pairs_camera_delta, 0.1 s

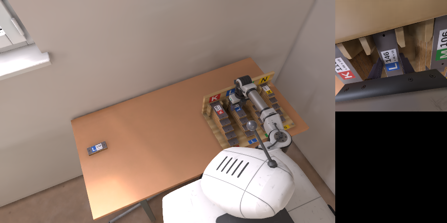R 404 -25 1467, 5 55 83, 93 -34 17, 45. Base. Camera 1322, -5 -54 -84

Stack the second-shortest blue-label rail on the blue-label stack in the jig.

position x=-1 y=-1 z=+2 rotation rx=+0.2 ry=+0.1 rz=+0.1 grip=+15 | base forward=+0 left=+0 turn_left=+0.0
